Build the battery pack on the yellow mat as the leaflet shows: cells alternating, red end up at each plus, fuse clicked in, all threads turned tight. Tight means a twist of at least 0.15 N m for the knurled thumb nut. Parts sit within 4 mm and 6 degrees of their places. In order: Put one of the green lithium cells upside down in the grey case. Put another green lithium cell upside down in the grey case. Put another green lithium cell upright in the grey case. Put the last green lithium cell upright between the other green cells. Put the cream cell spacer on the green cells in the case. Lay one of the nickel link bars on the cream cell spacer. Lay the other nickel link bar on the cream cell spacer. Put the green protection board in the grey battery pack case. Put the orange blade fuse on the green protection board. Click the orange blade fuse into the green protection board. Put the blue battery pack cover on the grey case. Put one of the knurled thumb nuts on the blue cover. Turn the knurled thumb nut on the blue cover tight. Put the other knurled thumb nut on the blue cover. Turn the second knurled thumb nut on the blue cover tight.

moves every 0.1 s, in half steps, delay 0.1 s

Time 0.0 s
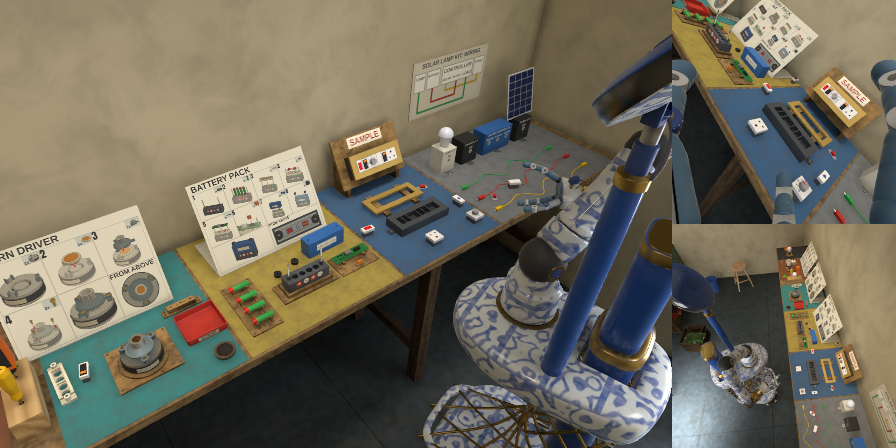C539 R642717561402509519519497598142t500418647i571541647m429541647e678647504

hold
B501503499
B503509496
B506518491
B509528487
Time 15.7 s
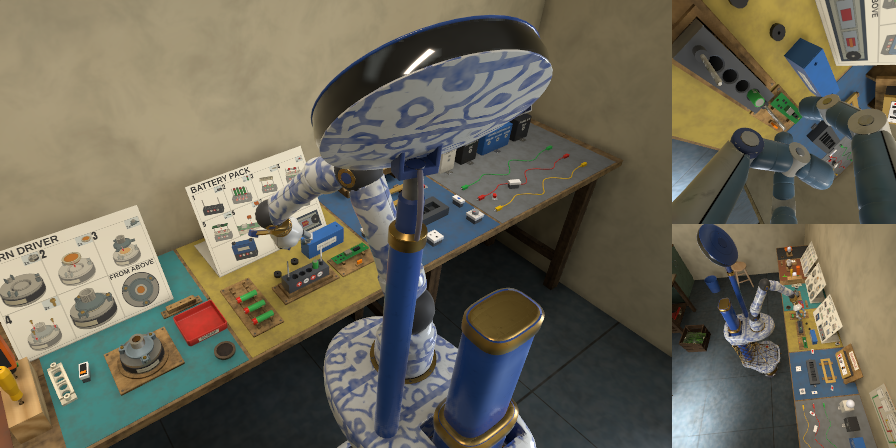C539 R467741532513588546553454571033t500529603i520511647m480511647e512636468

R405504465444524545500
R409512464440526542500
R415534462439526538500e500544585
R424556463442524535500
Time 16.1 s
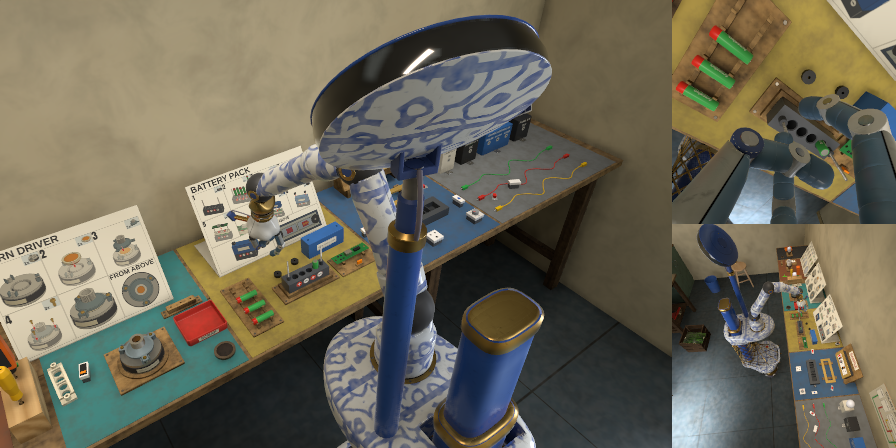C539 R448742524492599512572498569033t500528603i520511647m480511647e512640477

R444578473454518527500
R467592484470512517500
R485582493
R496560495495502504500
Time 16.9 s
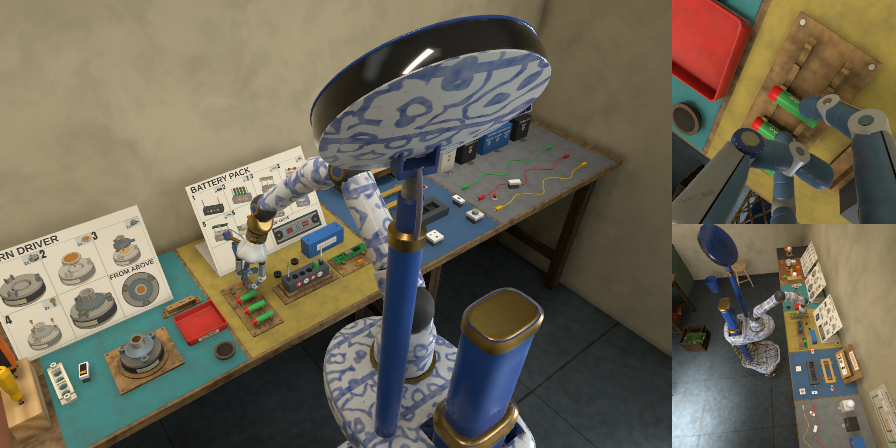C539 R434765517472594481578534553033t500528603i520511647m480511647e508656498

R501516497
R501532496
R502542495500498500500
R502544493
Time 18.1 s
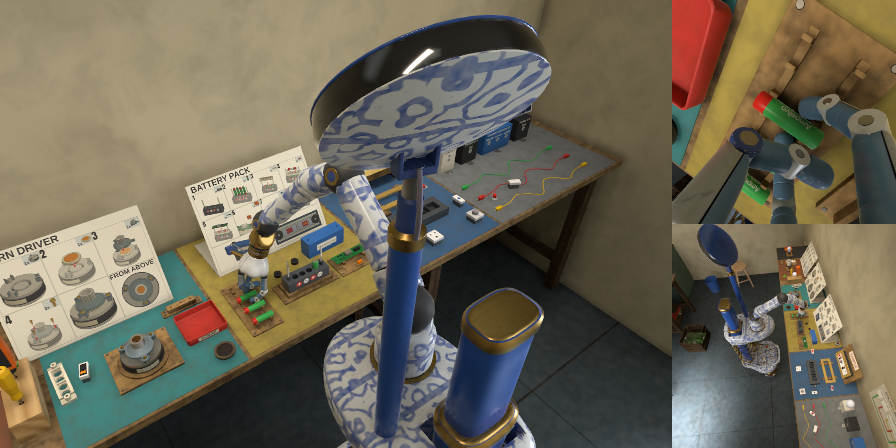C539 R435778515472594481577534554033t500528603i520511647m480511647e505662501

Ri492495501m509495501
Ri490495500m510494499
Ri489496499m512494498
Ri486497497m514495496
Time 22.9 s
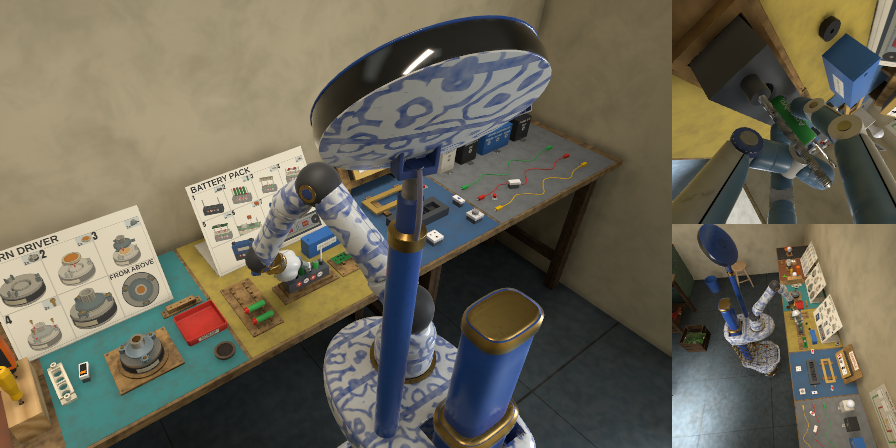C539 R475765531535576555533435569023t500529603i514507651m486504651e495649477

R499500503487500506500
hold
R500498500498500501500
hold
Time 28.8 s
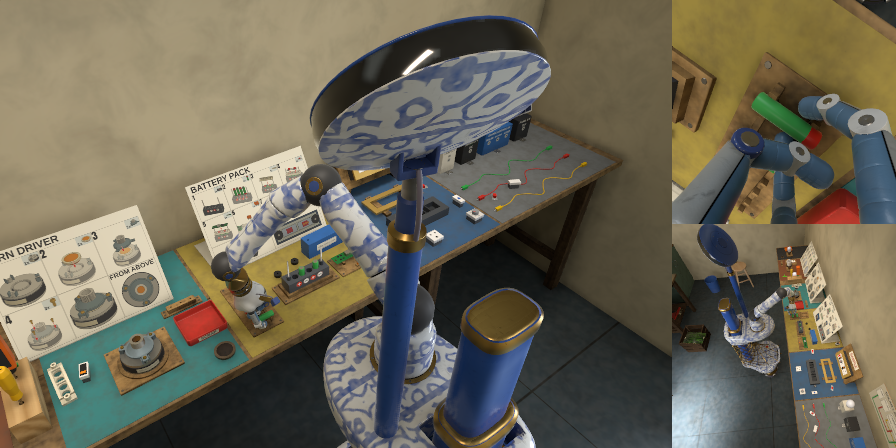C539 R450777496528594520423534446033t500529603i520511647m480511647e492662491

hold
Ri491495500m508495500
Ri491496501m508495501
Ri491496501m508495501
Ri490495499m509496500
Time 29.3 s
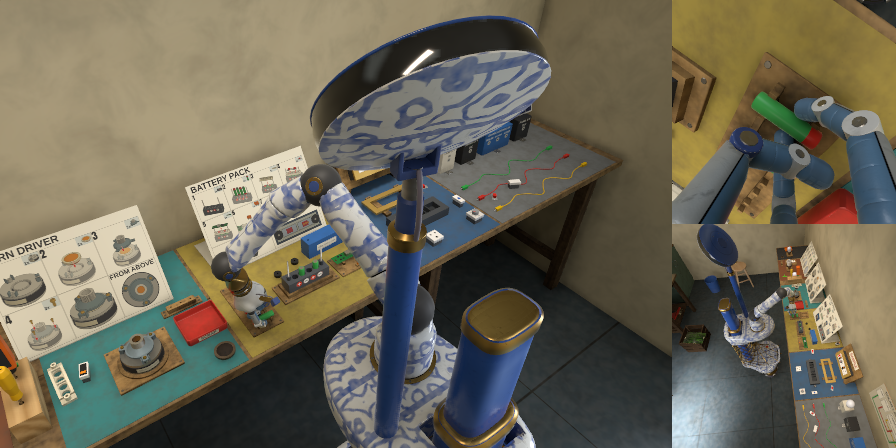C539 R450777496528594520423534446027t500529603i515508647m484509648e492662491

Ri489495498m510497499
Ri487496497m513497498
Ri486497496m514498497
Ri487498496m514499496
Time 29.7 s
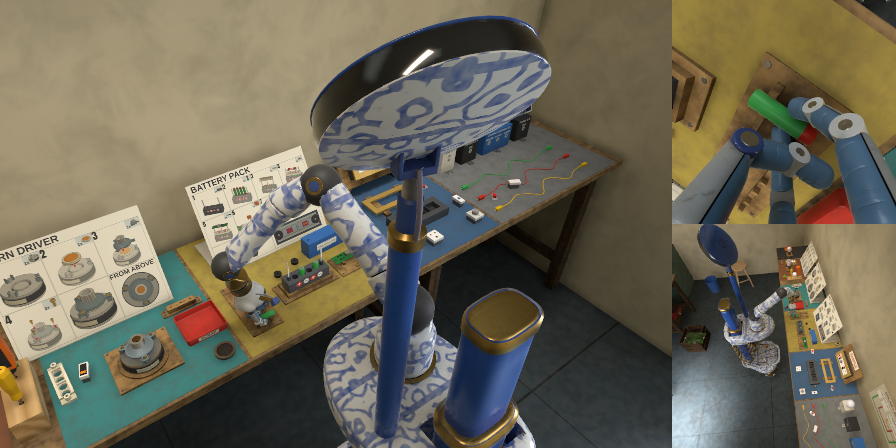C539 R449777496527594520423534446023t500529603i513505650m484506651e492662491

Ri487499495
hold
hold
hold
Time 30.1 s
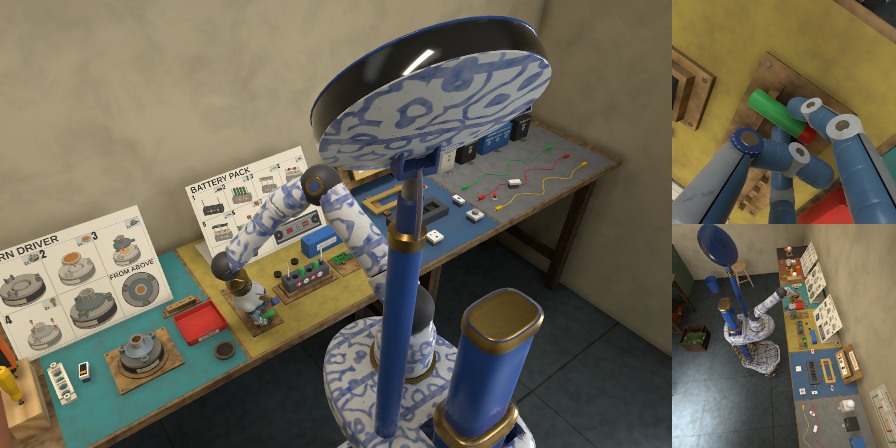C539 R449776496527594520423534446023t500528603i513504650m485506651e492662491

R503488501
R503472501
R501448502
R501426502499500503500
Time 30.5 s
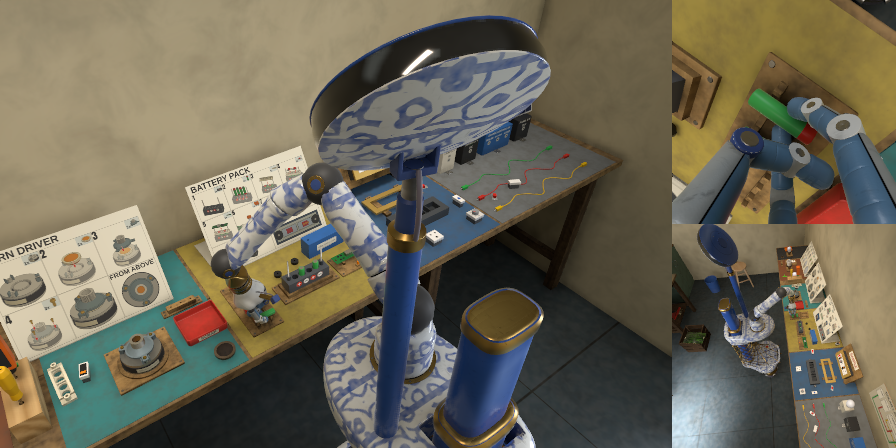C539 R450774496527594520423534445023t500529603i513504650m485506652e493660491

R506406511498502511500
R511392519496506520500e586430481
R521388535494510538500e618420474
R529400547491514552500e638422458
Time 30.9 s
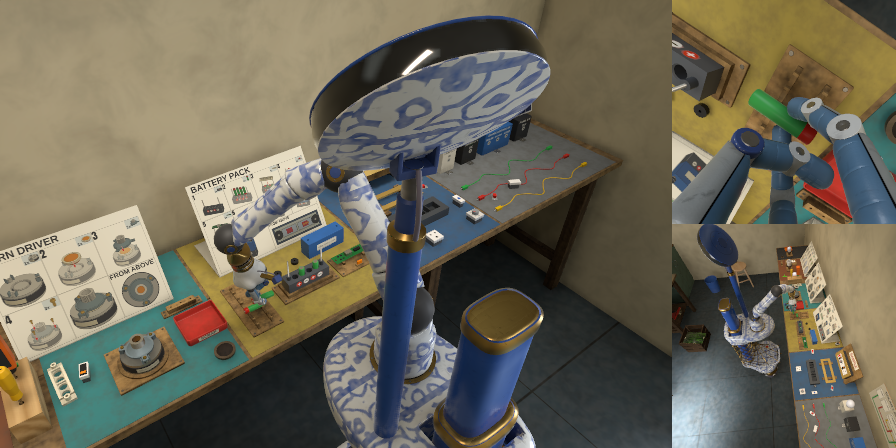C539 R451752498516597518418523447023t500528603i513504650m485506652e513644485

R535424553486518558500
R535448558485518560500
R536468560481518562500
R542480560478518565500
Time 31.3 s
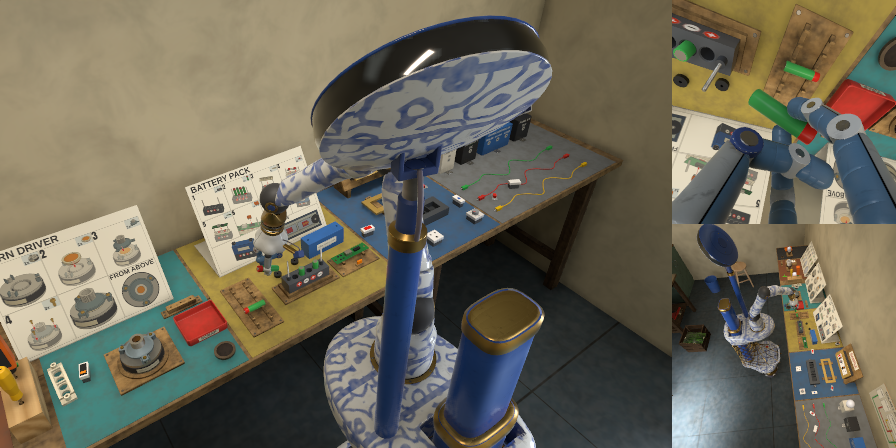C539 R457737509475596509411481458023t500529603i513504650m485506652e540634477

R544488561476518565500
R544492561476518565500
R546496558472516567500
R546500554470512566500
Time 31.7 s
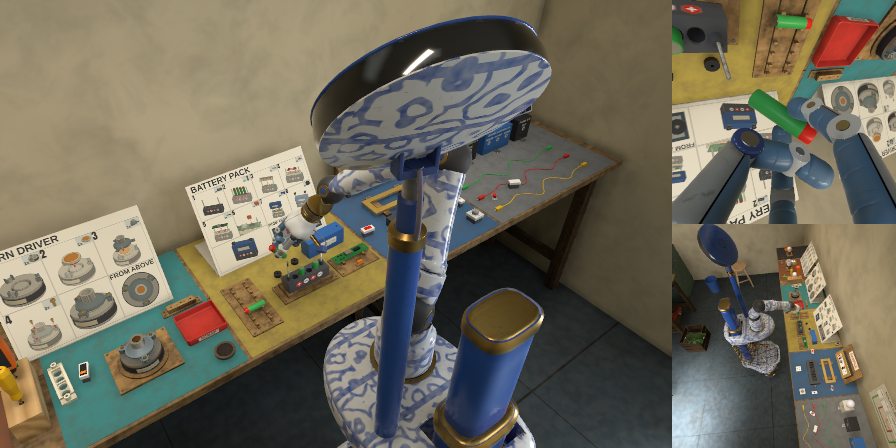C539 R463735519438579500424441474023t500529603i513504650m485506652e565645488

R544506548472510559500
R537514540475508551500
R523528524484504533500
R510538509493502515500
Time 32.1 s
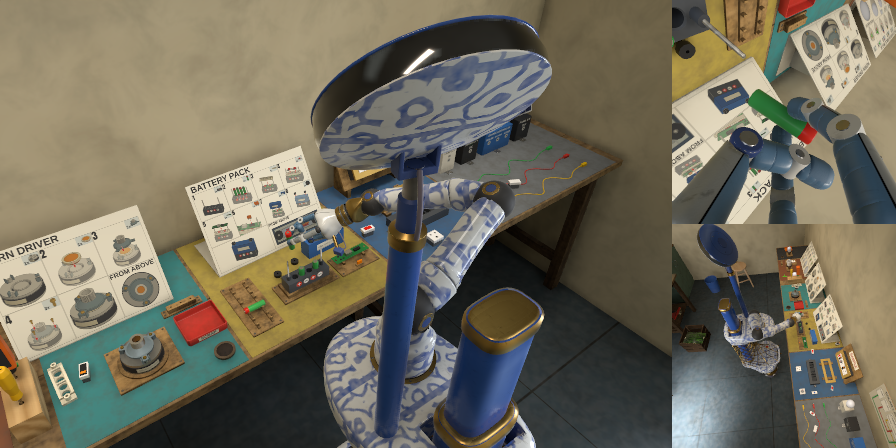C539 R472736529409541493459409496023t500528603i513504650m485506652e600690499

R501528502
hold
hold
hold
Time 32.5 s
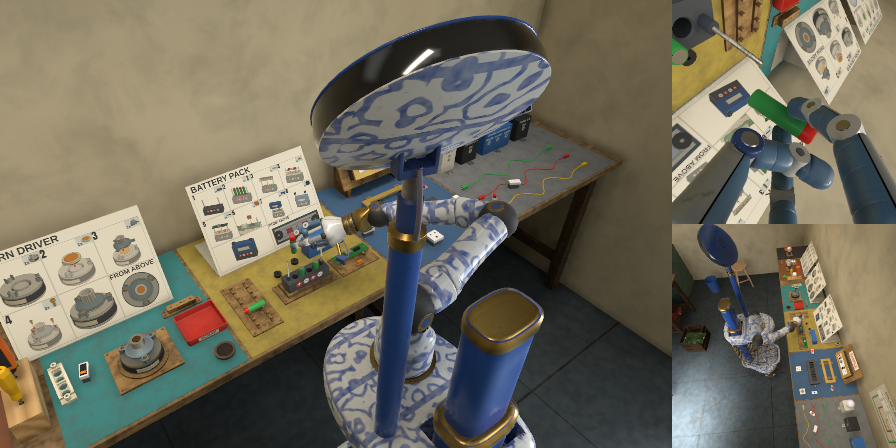C539 R473741530408538493462407497023t500529603i513504650m485506652e601694500

R502520493496506499500
R502542487494512500500
R501560485494514500500
R502568489494512500500
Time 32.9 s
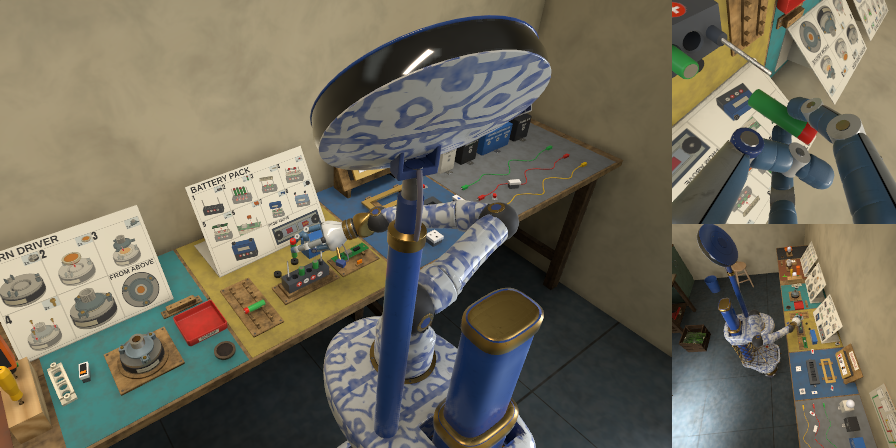C539 R473747528407538497462407502023t500528603i513504650m485506652e602698499

R502568493496508499500
R501560497
R500544500
R500530500499500496500
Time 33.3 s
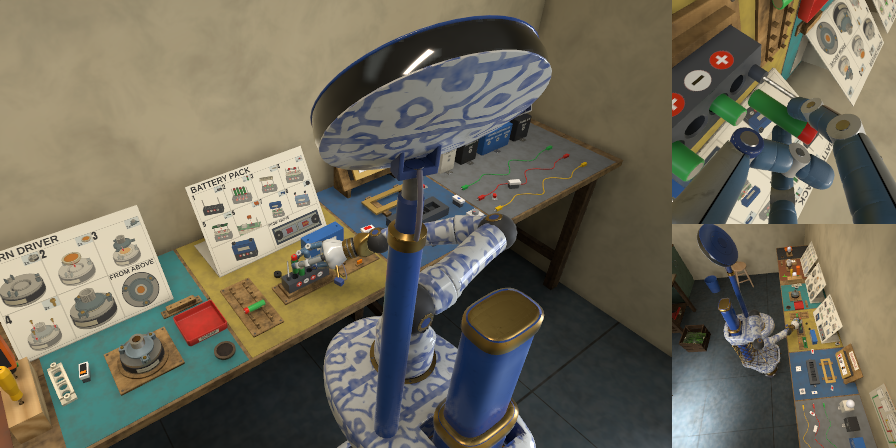C539 R473759527407537500463407506023t500529603i513504650m485506652e602706500

R500520500500500487500
R497514499500498481500
R497506499500498477500
R497504499500498477500
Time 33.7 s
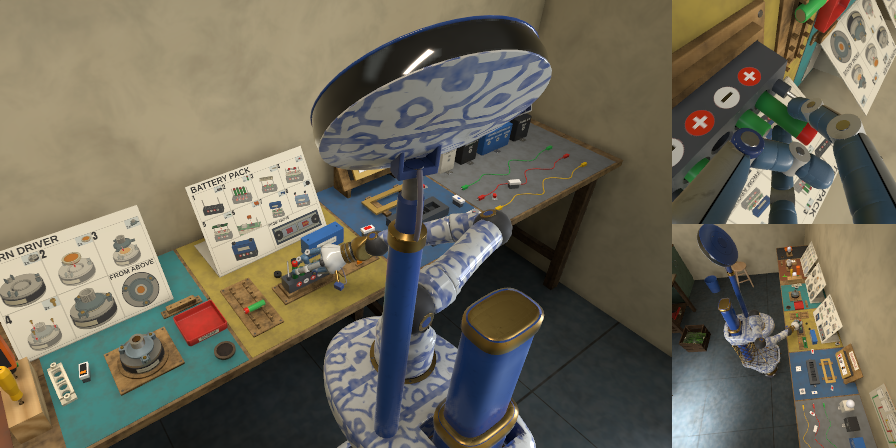C539 R473765527410544500456410506023t500528603i513504650m485506652e599702503

R497500499499500485500
hold
R502498499499500498500
hold
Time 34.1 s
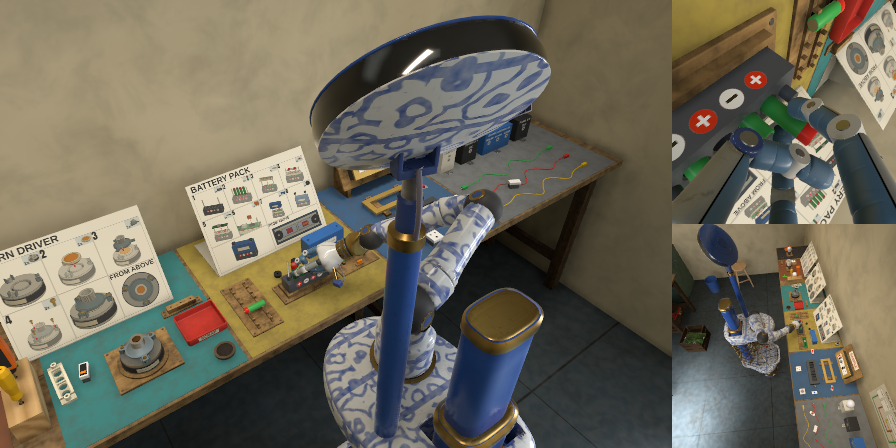C539 R473765527416554499446416507023t500529603i513504650m485507652e592690506

R500500500
Ri506504500m497502500
Ri508506500m494504499
Ri508506499m492506499
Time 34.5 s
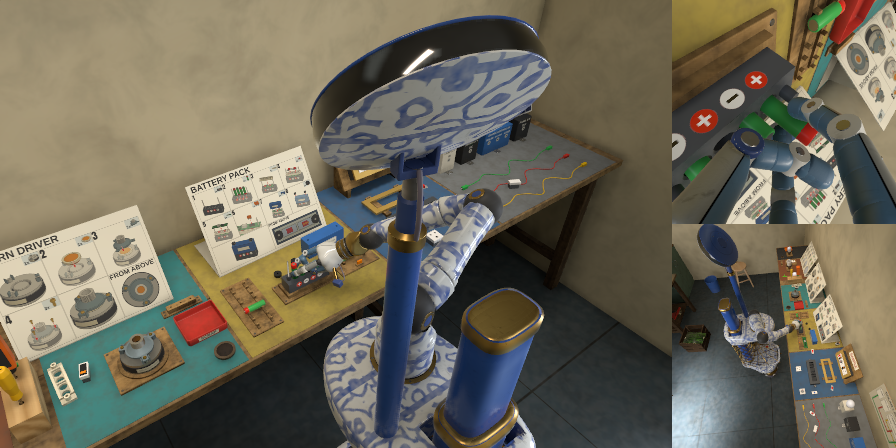C539 R473765527416554499446416507024t500529603i514505650m484507652e592689506

Ri507505499m494504499
Ri502502498m499501498
Ri499501498m502499497
hold
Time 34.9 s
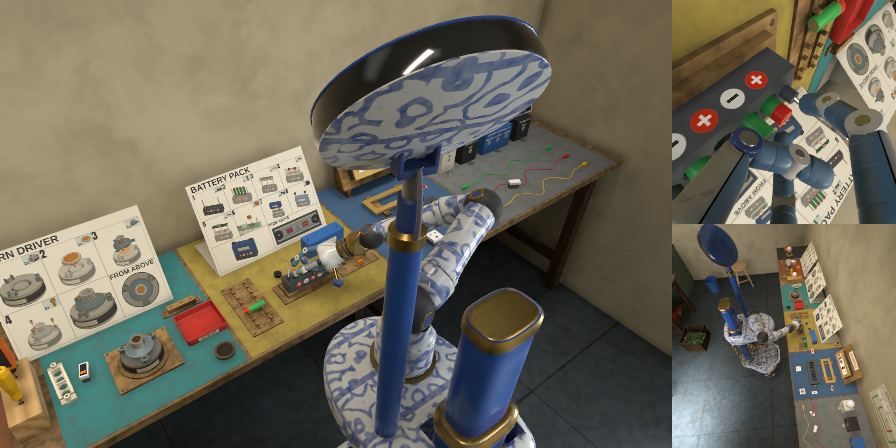C539 R473765527416554499446416507036t500529603i522511649m478512650e592689506

Rm501500498
hold
Ri500500499
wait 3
R500486500
R500468500
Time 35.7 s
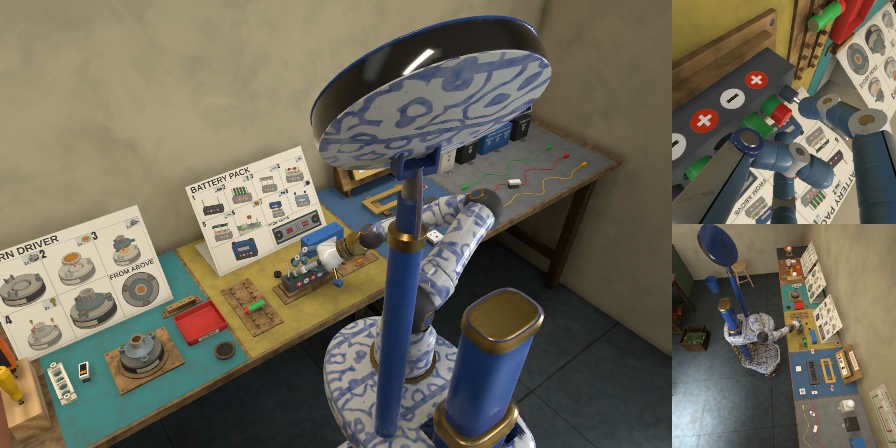C539 R473765527416554499446416507033t500528603i520511646m480511647e592689506

R499448498
R499432498502498499500
R489416493507496489500
R474412486513494476500
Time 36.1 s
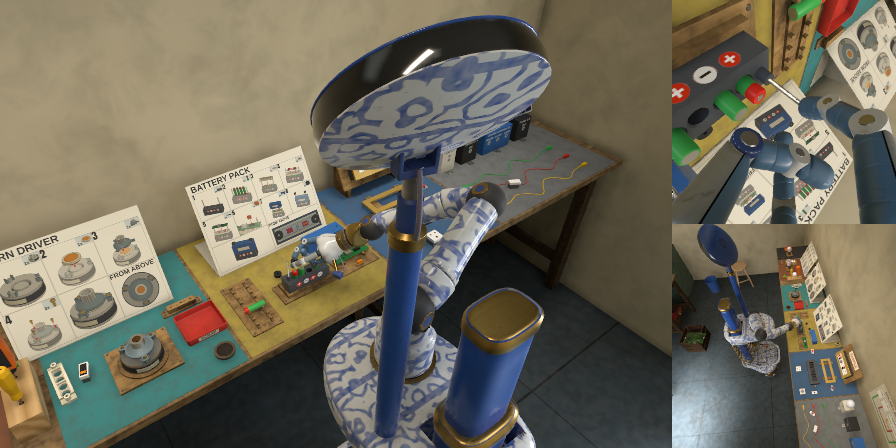C539 R473753527417555499445417505033t500529603i520511646m480511647e590674500

R455442473520488461500
R441478465525484449500
R436498463526480442500
R437502460526478440500
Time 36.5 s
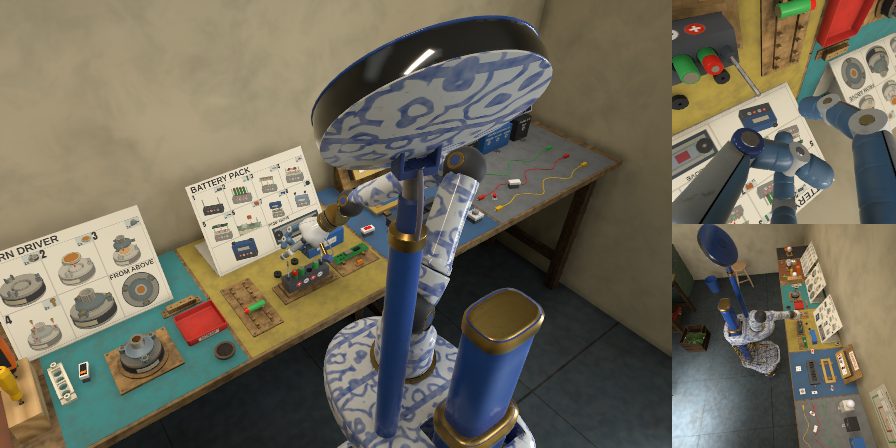C539 R465743523434575502425435490033t500528603i520511646m480511647e567649493

R444498460524478441500e337448432
R446498460520478442500e367482457
R446506461518478441500e380510489
R446518461516476437500e378536515
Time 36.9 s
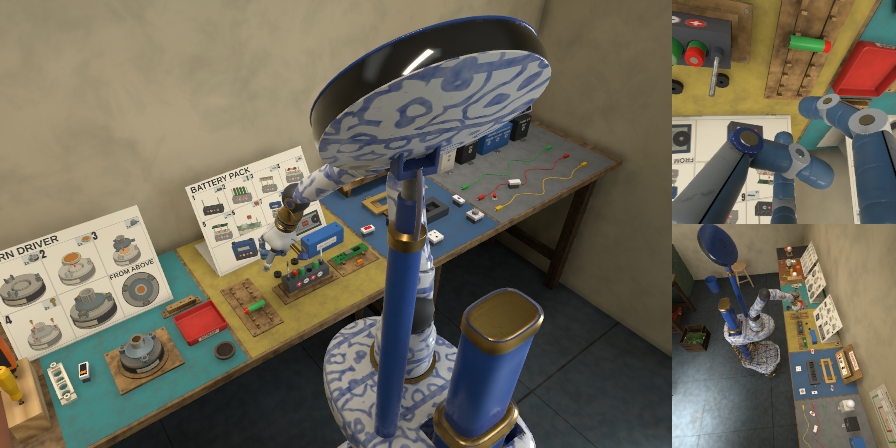C539 R454744515471595509409475468033t500529603i520511646m480511647e532636480

R448540461513476434500
R452562460511476435500
R464582468506480451500
R478592478503488467500
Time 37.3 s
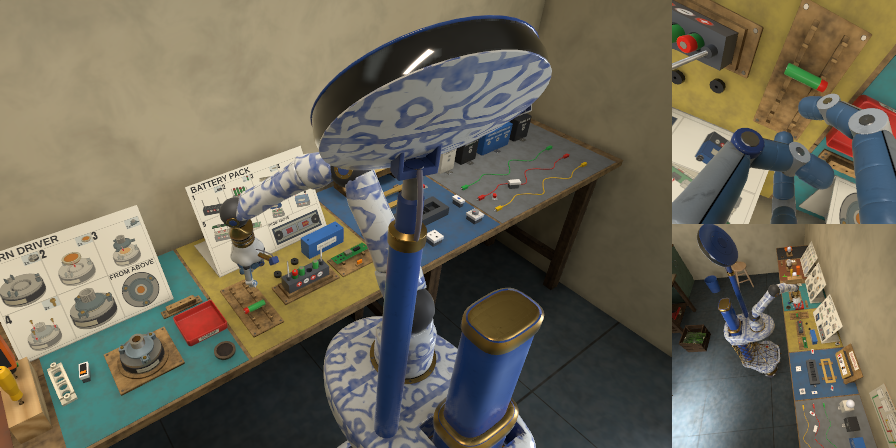C539 R444751507515598516415521451033t500529603i520511646m480511647e504648485

R492580490502494482500
R499558496
R502530499
hold
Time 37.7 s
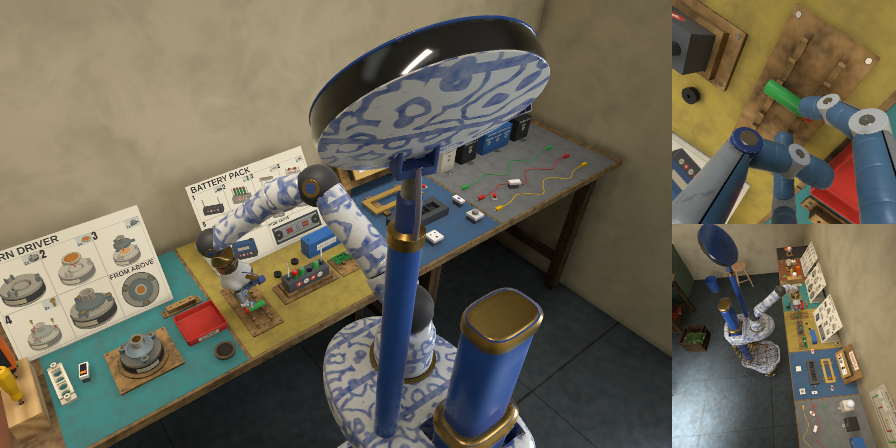C539 R441767504529594520423535447033t500528603i520511646m480511647e490661488

hold
hold
R504522505
R505542509
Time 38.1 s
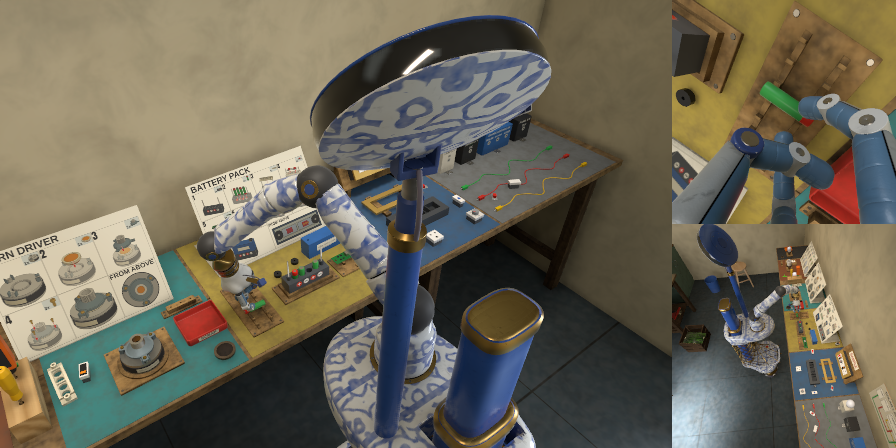C539 R441768504528594520423534447033t500529603i520511646m480511647e489662488

R504546511498498501500
R503534509
R504520505
hold
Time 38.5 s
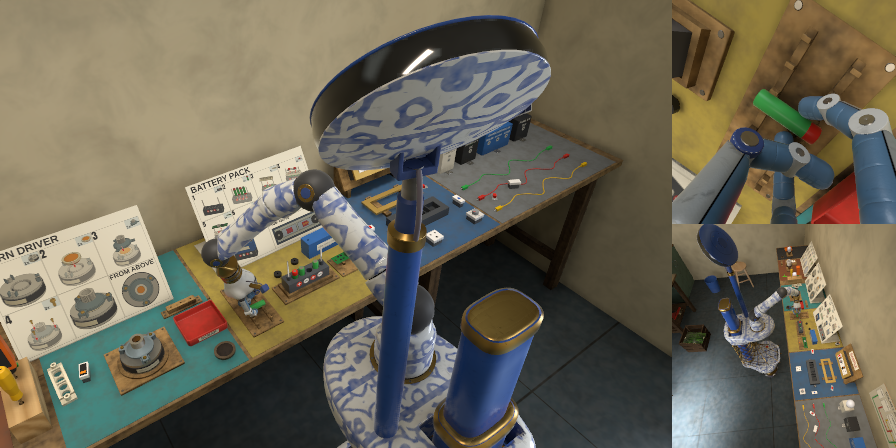C539 R442776506528594519423534446033t500528603i520511646m480511647e488666490

hold
hold
hold
Ri491495501m508496500
Ri491496501m508495501
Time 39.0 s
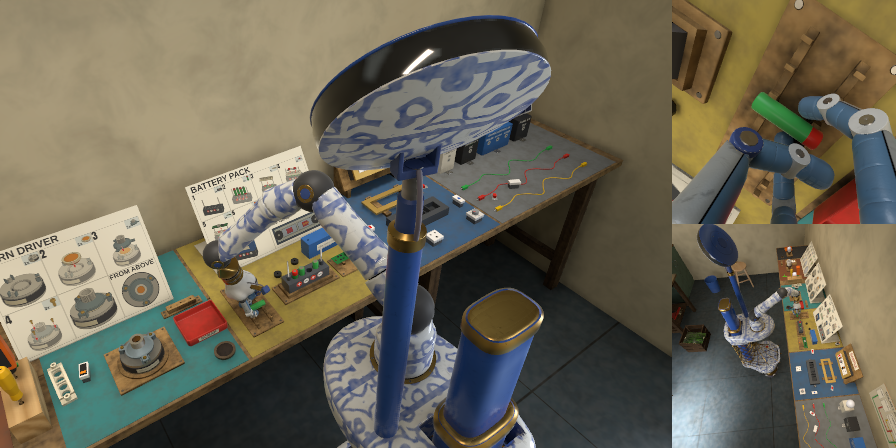C539 R442777506528594519423534446031t500529603i519510647m481511647e488666490

Ri491496501m509495501
Ri489495499m510495499
Ri488495498m512495498
Ri486496496m514495496
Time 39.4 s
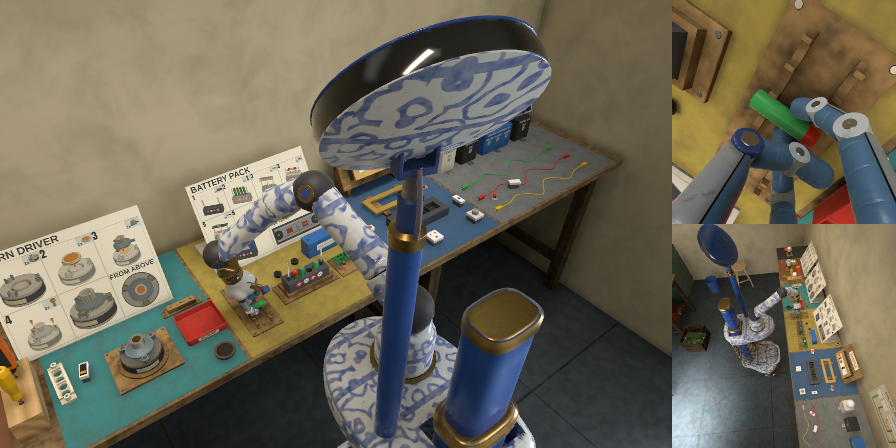C539 R442777506528594519423534446024t500529603i514505650m485506650e488666490

Ri486497495m515497495
Ri486499495
Rm514499495
hold
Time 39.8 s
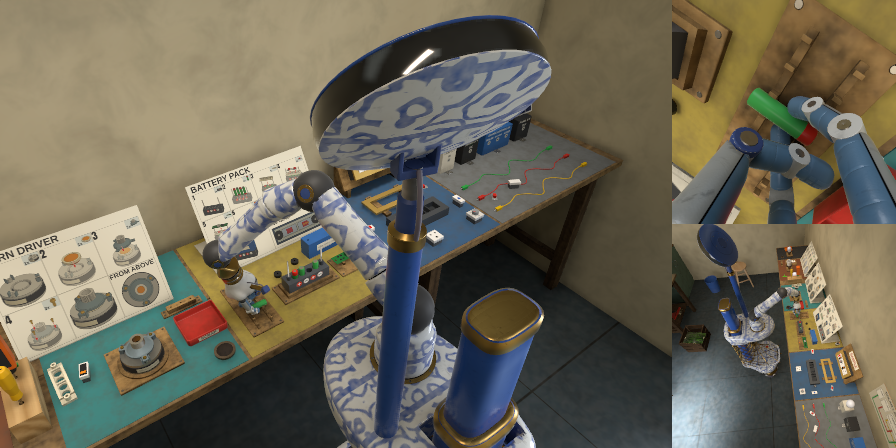C539 R442777506528594519423534446023t500528603i514505650m485504651e488666490

hold
R500488500
R500470500
R503448501501500502500
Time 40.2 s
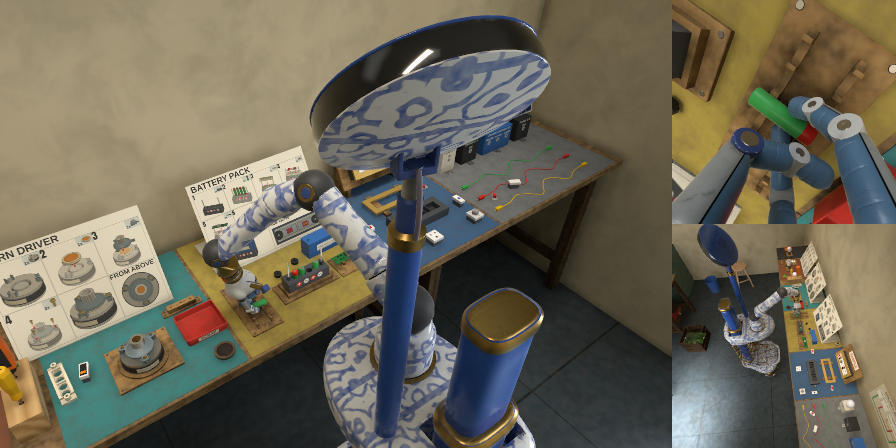C539 R442774506528594519423534446023t500529603i514505650m485505651e489664490

R505428502499502504500e534460494
R512408511498504511500e559444494
R522396520495504523500e585428489
R535396532492508537500
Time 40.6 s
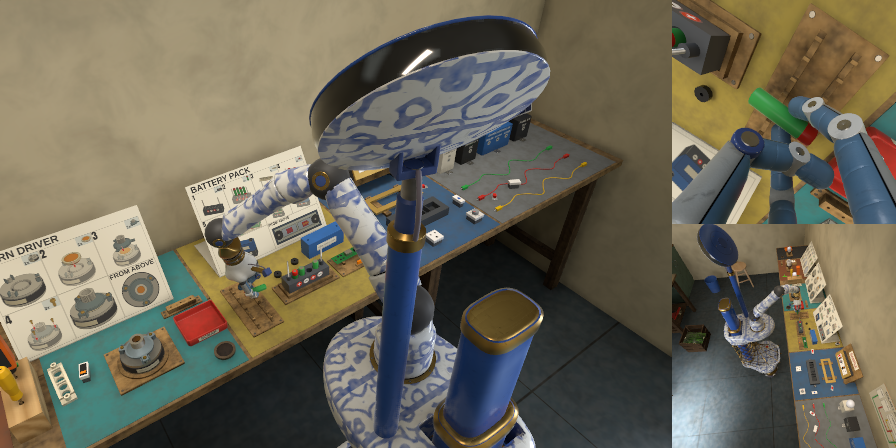C539 R444756508518597517419525447023t500528603i514505650m485505651e502652487

R549406542486512551500
R557426548482514559500
R562448550479514562500
R565470554477516563500
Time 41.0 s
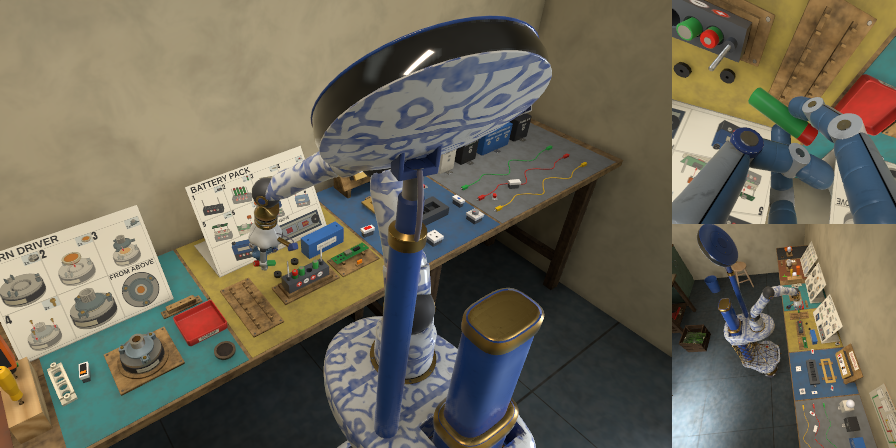C539 R453741516484598508412489453023t500529603i514505650m486505651e524639483

R568484555475516562500
R569490552473514562500
R570492550473512562500
R573496546471512563500
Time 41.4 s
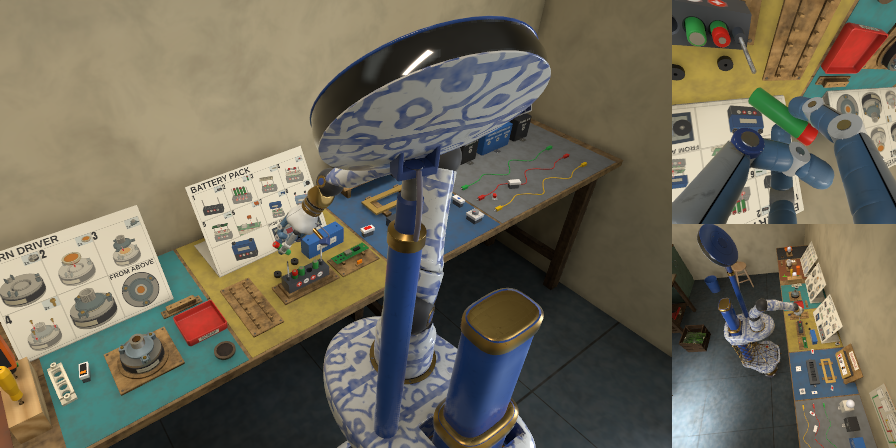C539 R466737525442581495423444469023t500528603i514505650m486505651e556642488

R572502543469510564500
R568510538470508559500
R557518529475504549500
R533530516485502531500
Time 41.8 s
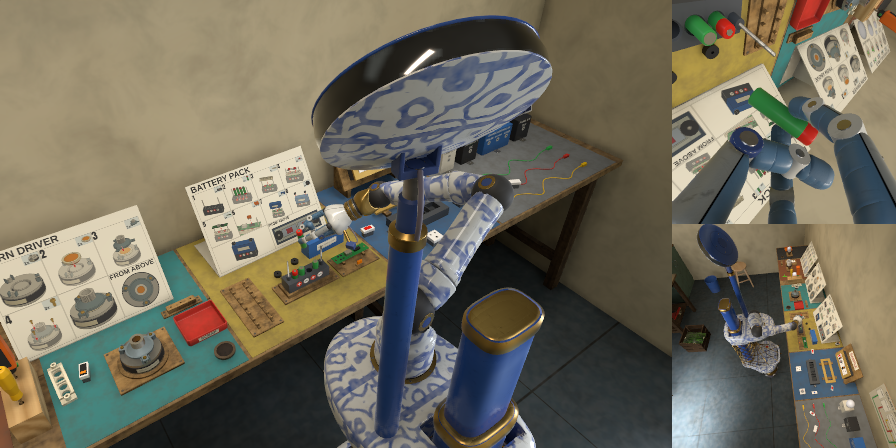C539 R480737533413547486454412489023t500529603i514505650m486505651e593673497

R513536506
R500524500497500503500
R499508498498500501500
R500500500
